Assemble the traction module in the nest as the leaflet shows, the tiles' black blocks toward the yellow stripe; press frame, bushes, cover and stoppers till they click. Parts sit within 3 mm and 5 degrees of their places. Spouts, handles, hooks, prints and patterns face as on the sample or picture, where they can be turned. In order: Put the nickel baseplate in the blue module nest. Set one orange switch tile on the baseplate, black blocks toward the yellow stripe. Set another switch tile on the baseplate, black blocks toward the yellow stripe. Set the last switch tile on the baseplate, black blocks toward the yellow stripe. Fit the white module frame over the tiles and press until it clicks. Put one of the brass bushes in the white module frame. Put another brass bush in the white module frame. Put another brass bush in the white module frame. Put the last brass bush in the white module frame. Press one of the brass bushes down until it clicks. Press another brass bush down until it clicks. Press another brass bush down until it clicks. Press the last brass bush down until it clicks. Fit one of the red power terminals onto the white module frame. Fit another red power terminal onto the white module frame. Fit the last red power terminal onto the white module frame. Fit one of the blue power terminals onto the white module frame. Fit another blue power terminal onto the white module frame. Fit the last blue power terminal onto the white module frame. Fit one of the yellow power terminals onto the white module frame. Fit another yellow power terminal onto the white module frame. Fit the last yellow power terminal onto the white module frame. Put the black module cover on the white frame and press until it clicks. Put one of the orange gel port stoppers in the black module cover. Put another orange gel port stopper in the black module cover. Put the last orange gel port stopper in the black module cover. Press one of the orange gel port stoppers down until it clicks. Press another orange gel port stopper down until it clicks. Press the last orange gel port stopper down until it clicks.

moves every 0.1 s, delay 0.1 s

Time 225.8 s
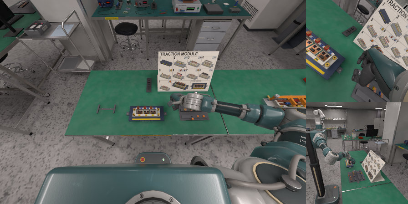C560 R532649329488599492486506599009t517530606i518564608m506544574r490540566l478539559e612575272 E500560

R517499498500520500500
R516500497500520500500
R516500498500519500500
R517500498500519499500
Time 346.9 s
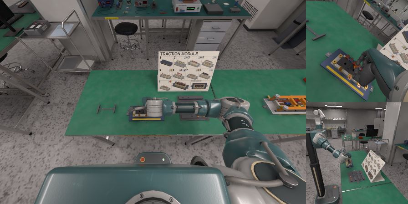C560 R485649322487599494482504598002t517534606i519558608m506544566r490541559l478541553e580595295 E500560

R478506501500510499500
R480508501501509499500
R486513500500506500500
R492515500500504500500e490506498
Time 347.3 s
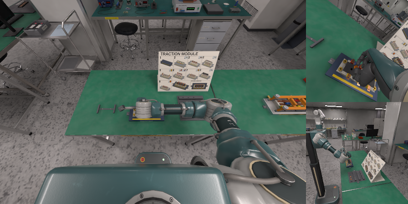C560 R477652323487599496496504600002t517534606i519558608m506544566r490541559l478541553e569601296 E500560

R496511500e496502499
Re498501500
hold
hold
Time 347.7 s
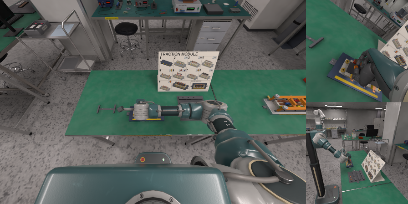C560 R476656323487599496499504600002t517534606i519558608m506544566r490541559l478541553e565603296 E500560

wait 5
R502502499501500502500
R504504499501500503500
R504506498501500503500
R502507499
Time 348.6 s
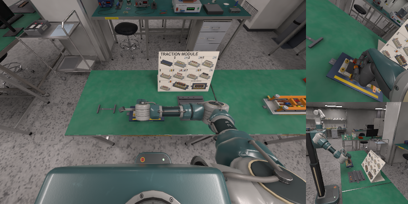C560 R477657323484599497498503600002t517534606i519558608m506544566r490541559l478541553e568604294 E500560

R501508499500500501500
R500507499
hold
R499501499
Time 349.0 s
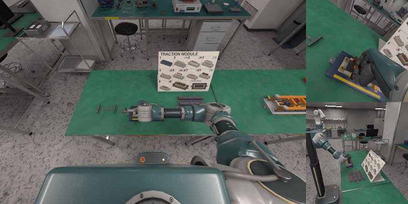C560 R478659323483598497498503600002t517534606i519558608m506544566r490541559l478541553e569605293 E500560

hold
hold
Rt500501500i500498499
Rt501500500i500499500
